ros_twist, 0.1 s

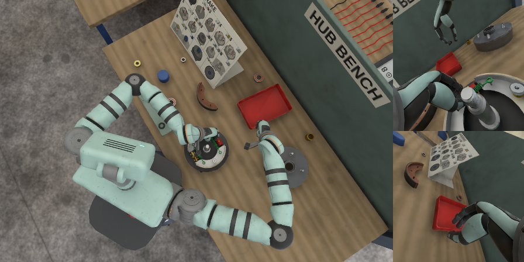R 490 -343 152, 0 0 -100, 94 34 0, 16, tips 13 25 105, 20 53 105, 5 54 106. L 373 -184 86, -8 -21 -98, -86 50 -3, 6, tips 13 -29 105, 20 -48 105, 5 -48 105. Base. Camera 177 -212 1235, 16 9 -98, 49 -87 0

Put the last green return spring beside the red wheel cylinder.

right_twist: {linear: {x: 0.000, y: 0.000, z: 0.000}, angular: {x: 0.00, y: 0.00, z: 0.00}}
right_gripper: {position: 0.016}
right_thumb: {thumb_x: 0.000, thumb_y: 0.000, thumb_z: 0.000}
right_index: {index_x: 0.000, index_y: 0.000, index_z: 0.000}
right_middle: {middle_x: 0.000, middle_y: 0.000, middle_z: 0.000}
left_twist: {linear: {x: 0.004, y: 0.008, z: -0.030}, angular: {x: 0.00, y: 0.00, z: 0.00}}
left_gripper: {position: 0.000}
left_thumb: {thumb_x: 0.000, thumb_y: 0.000, thumb_z: 0.000}
left_index: {index_x: 0.000, index_y: 0.000, index_z: 0.000}
left_middle: {middle_x: 0.000, middle_y: 0.000, middle_z: 0.000}
cmd_vel: {linear: {x: 0.000, y: 0.000}, angular: {z: 0.00}}
